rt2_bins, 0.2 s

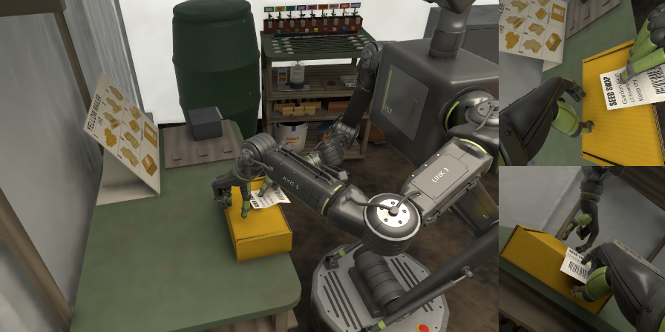R 440 -7 833, 68 20 -71, 70 13 70, 30, tips 15 18 124, 15 82 125, 6 44 72, -10 41 64, -22 39 58. L 549 53 872, 6 19 -98, -51 85 14, 51, tips 15 -15 124, 23 -82 126, 6 -79 125, -10 -40 67, -22 -39 59. Base. Camera 639 728 1504, -15 -79 -59, -98 22 -3

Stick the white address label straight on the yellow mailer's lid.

0 128 128 128 128 128 128 215 128 128 128 128 128 128 128 128 128 128 128 128 128 128 127 127 125 138 128 129 127 108 128 128 128 128 129 128 128 128 128 128 128 128 128 128 128 128 128 128
